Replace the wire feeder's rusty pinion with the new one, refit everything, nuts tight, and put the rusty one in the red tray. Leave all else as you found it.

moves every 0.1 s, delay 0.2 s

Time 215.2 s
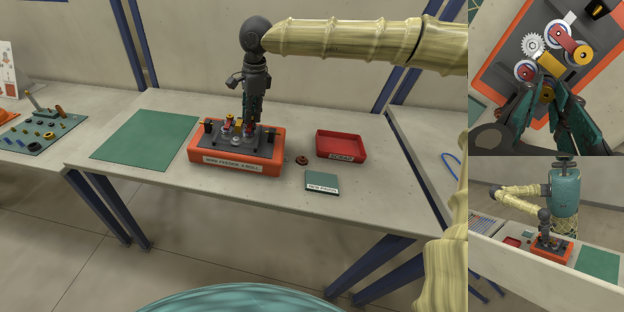C545 R514595394500600500491500600021e623533343 E493544

R500499500500553500500
R500499500500553500500
R500499500500553500500e498487495
R501499500501553500500
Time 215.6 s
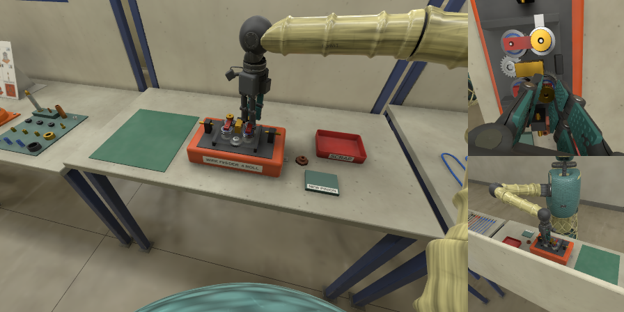C545 R514595394500600500572500570021e622526341 E493544

R501499500500553500500
R500499500500553500500
R500499500500553500500e496486495
R500499500500553500500
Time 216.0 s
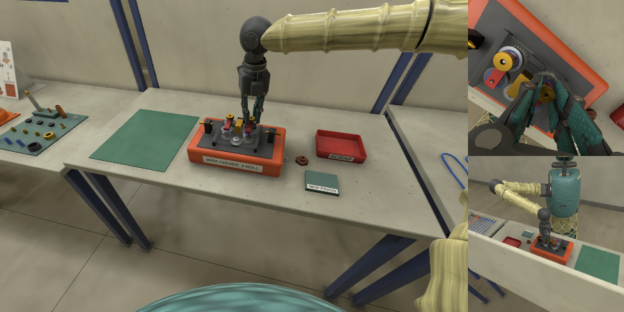C545 R514595394500600500600500507021e620522339 E493544

R500499500500553500500
R500499500500553500500
R500499500500553500500e492483493
R500499500500553499500
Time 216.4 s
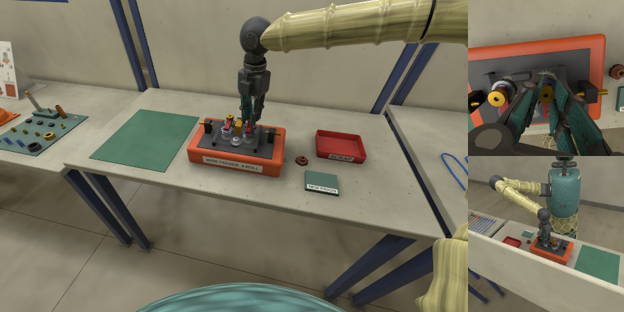C545 R514595394499600500575500434021e618515337 E493544

R500499500500541499500
R500499500500523500511
R501499500500495500500
R501499500500467499500e507513506
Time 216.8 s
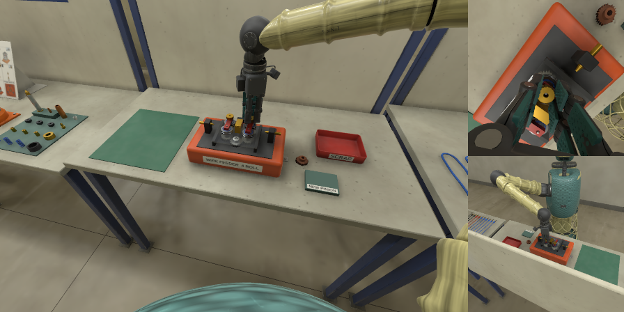C545 R514595394500600500512500401021e614507334 E493544

R499500500500452499500
R499501500500448500500
R500500499500447500500
R500499499500447500500
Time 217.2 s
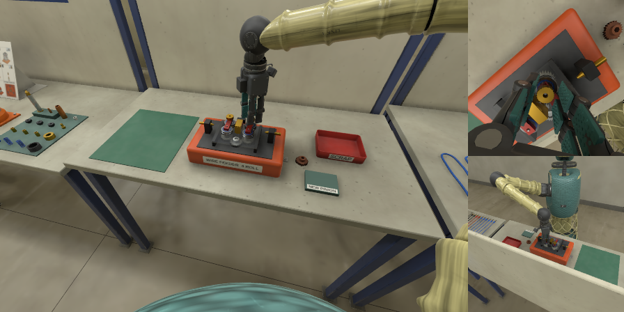C545 R514595394500600500546500411032e616512335 E493544

R500500500500447500500e507519507
R499501500500447500500
R500501500500447500500
R499499500500447500500
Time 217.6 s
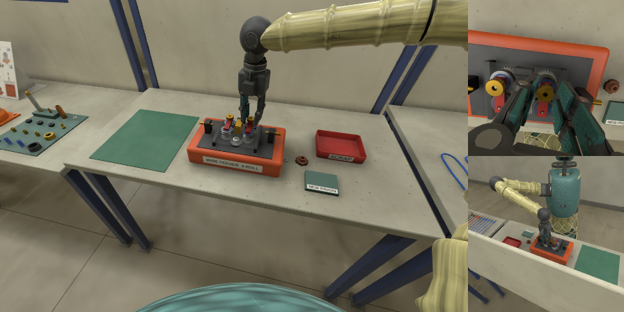C545 R514595394500600500596500471032e620519338 E493544

R499499500500447500500e505516505
R500500500500447500500
R501501500500447500500
R499500499500447500500
